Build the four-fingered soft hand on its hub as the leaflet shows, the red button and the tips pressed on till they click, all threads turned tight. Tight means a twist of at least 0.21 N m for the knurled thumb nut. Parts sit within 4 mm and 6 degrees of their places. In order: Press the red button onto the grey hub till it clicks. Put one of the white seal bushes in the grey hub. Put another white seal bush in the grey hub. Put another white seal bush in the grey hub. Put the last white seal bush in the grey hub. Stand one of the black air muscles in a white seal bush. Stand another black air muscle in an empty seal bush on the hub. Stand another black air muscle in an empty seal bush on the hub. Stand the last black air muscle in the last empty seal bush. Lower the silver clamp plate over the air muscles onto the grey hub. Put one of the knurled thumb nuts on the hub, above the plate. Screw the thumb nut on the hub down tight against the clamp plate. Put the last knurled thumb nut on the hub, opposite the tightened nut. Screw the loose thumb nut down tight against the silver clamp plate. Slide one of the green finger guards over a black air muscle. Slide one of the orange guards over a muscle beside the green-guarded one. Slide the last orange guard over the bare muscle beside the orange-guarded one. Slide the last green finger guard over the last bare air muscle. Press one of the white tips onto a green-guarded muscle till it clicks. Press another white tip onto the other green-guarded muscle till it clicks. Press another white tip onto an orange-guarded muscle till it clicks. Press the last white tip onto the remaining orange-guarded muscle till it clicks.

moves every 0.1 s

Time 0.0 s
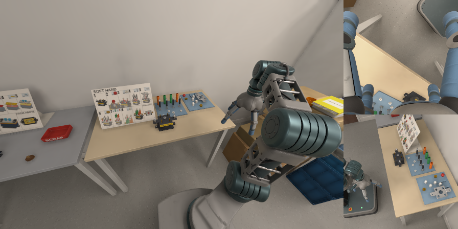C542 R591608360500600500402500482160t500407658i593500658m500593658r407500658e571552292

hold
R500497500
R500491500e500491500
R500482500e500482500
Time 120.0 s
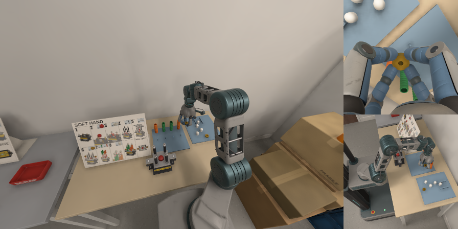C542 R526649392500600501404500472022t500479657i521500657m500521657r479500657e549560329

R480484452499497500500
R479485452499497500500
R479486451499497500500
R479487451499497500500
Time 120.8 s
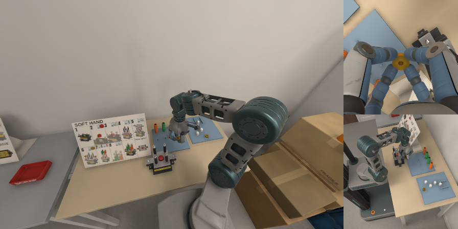C542 R508640350500600501407501464022t500479657i521500657m500521657r479500657e556552302

R480516455i483501491m500483492r517501492
R485527466498498500500i483501491r517501492
R490534478i483501491r517501492
R495529489499499501500i483502492r517502492
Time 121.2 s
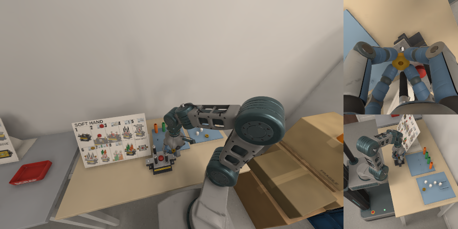C542 R503652338501600500408501461022t500479657i521500657m500521657r479500657e556552301

R498518496i483502492r517502492
R500508499i483502492r517502492
Ri483502491r517502491
R500500500i483502491r517502491
Ri483502491r517502491
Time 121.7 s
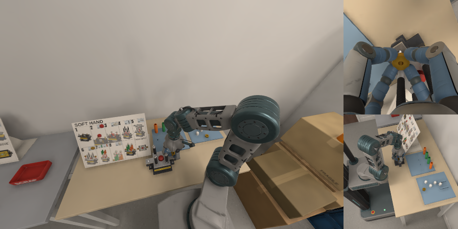C542 R503655337500600500408500461022t500479657i521500657m500521657r479500657e554552302

R500500500i483502492r517502492
R500502501i483502492r517502492
R500504501i483502492r517502492
R500506501i483502491r517502491
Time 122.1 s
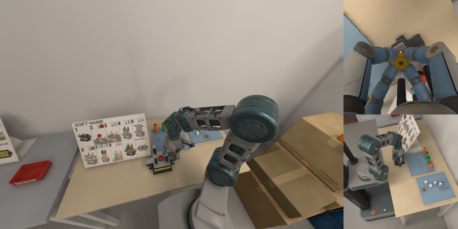C542 R503656337500600500408500461022t500479657i521500657m500521657r479500657e553552303

R500508500i483502491r517502491
R500509500i483502491r517502491
R500508500500502500500i483502492r517502492
R500505500500510500500i483502492r517502492
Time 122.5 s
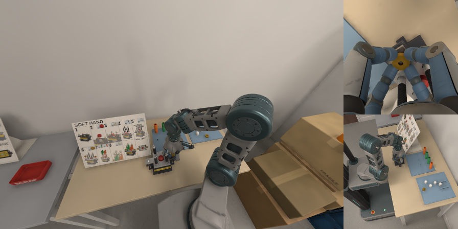C542 R503660338500600500407500464022t500479657i521500657m500521657r479500657e551552304

R500502499500518500500i483502492r517502492
R500502499500524500500i483503492r517503492
R500501500500524500500i483503492r517503492
R500501500500516500500i483503492r517503492
